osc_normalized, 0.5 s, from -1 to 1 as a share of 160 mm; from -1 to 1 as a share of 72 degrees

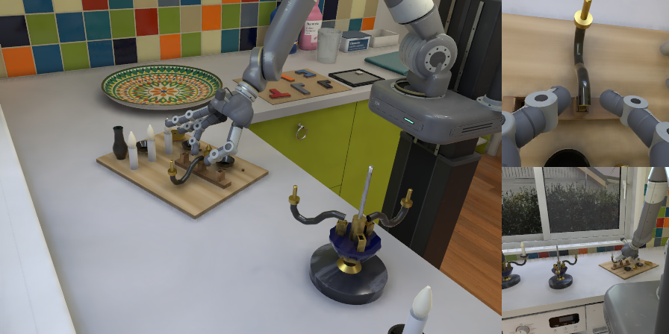R 667 -85 76, 67 14 -73, 36 -92 16, 28, tips 0 -26 176, 30 123 159, 0 24 178, -30 125 157. Camera 1015 836 609, -40 -76 -50, -90 44 5

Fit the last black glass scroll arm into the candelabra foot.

[0.031, 0.010, -0.038, 0.000, 0.000, 0.000, 0.82, 0.000, 0.059, 0.000, 0.000, -0.009, 0.009, 0.000, -0.052, 0.003, 0.000, 0.000, 0.000]
